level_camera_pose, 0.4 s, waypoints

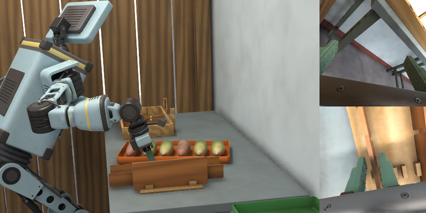R -44 541 1579, 33 94 4, 12 0 -99, 22. L -536 591 2451, 96 27 -10, 7 -56 -83, 110. Base. Camera 585, -1 21 98, 100 5 0
R489635645533594504512500401022 L366648863596527490507444417110 B500500500

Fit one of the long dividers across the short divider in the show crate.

R489635645533594504512500401002
